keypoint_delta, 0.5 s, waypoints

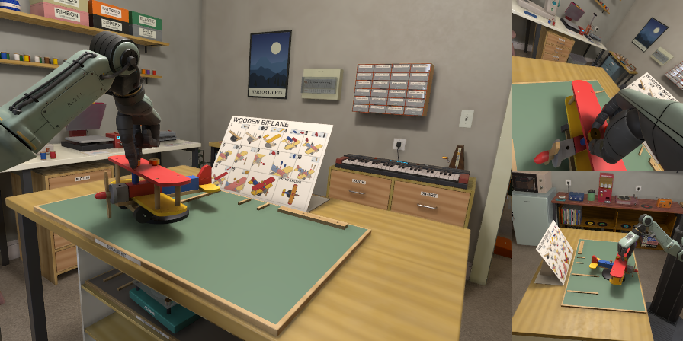R -287 161 778, 0 100 0, 5 0 100, 8, tips 16 37 148, 25 74 150, 8 54 84, -14 50 74. Base. Camera 332, 1 22 98, 100 -5 0

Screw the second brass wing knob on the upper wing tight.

R500499500499499491501499509t503494500i497506500m500500500r500500499 B500500500
